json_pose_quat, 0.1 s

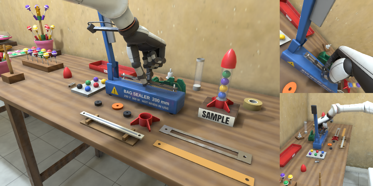R 644 -298 92, -1 -21 -98, 100 -6 0, 0, tips 22 52 177, 23 83 178, 9 62 93, -13 58 84, -29 55 77. Base. Camera 59 -600 344, 79 45 -42, 49 -87 0
{"arm": {"position": [0.644, -0.298, 0.092], "rotation": [0.073, 0.723, 0.683, -0.078], "gripper": 0.000, "thumb": [0.022, 0.052, 0.177], "index": [0.023, 0.083, 0.178], "middle": [0.009, 0.062, 0.093], "ring": [-0.013, 0.058, 0.084], "little": [-0.029, 0.055, 0.077]}, "base": [0.000, 0.000, 0.000]}

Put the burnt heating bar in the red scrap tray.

{"arm": {"position": [0.644, -0.298, 0.097], "thumb": [0.023, 0.067, 0.172], "index": [0.025, 0.070, 0.174], "ring": [-0.014, 0.058, 0.083], "little": [-0.028, 0.055, 0.077]}}
